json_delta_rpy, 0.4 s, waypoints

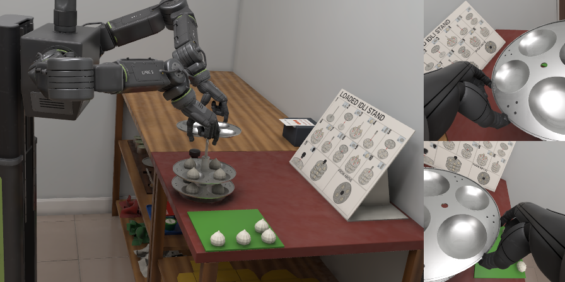R 474 -237 194, 3 17 -99, 99 -14 1, 31, tips 15 10 104, 12 70 105, 5 37 62, -8 34 55, -17 33 50. L 499 -65 194, -2 -17 -99, -99 13 0, 33, tips 12 -9 105, 11 -73 105, 5 -36 61, -8 -34 54, -17 -33 49. Base. Camera 463 -1672 703, 2 94 -33, 100 1 9

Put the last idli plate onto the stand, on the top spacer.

{"right": {"position": {"x": -0.6, "y": -0.4, "z": -21.5}, "rotation": {"roll": 0.2, "pitch": 0.1, "yaw": 0.4}, "grip": 0.35, "thumb": {"thumb_x": 2.9, "thumb_y": 1.9, "thumb_z": 1.1}, "index": {"index_x": 0.0, "index_y": -0.2, "index_z": 0.0}, "middle": {"middle_x": 0.0, "middle_y": 0.0, "middle_z": 0.1}, "ring": {"ring_x": -0.1, "ring_y": 0.7, "ring_z": -1.0}, "little": {"little_x": -0.4, "little_y": 0.5, "little_z": -0.2}}, "left": {"position": {"x": -1.4, "y": -2.3, "z": -21.0}, "rotation": {"roll": -0.4, "pitch": -0.2, "yaw": 0.4}, "grip": 0.40, "thumb": {"thumb_x": 0.7, "thumb_y": 1.2, "thumb_z": 0.2}, "index": {"index_x": 1.8, "index_y": 1.4, "index_z": 0.5}, "middle": {"middle_x": 0.0, "middle_y": 0.0, "middle_z": -0.1}, "ring": {"ring_x": -0.1, "ring_y": -0.1, "ring_z": 0.5}, "little": {"little_x": -0.4, "little_y": -0.1, "little_z": 0.3}}, "base": {"forward": 0.1, "left": -0.1, "turn_left": 0.0}}
